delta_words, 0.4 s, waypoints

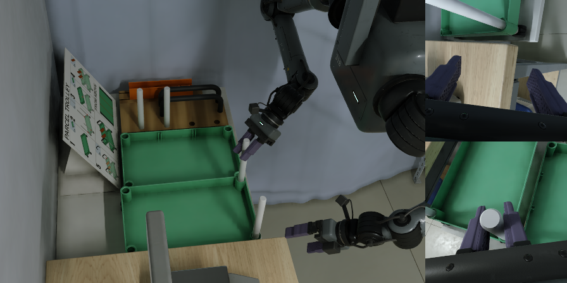R 160 1307 1152, -60 68 -42, -57 0 82, 24. L 313 1333 871, -71 66 24, 69 72 4, 94. Base. Camera 1519, 4 74 67, 100 -6 0

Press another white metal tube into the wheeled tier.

R right 1 down 2 open 26 L right 1 B500500500
